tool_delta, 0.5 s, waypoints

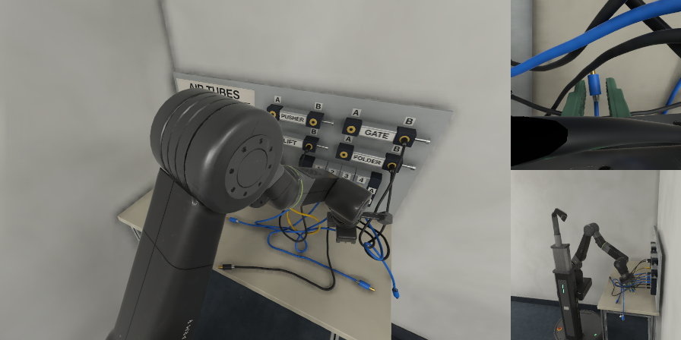R 263 549 415, 25 91 32, -15 36 -92, 25. Base. Head -63 37. Camera 1417, 0 60 80, 100 0 0

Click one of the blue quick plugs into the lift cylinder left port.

R499499502500500500500 B500500500 E501500
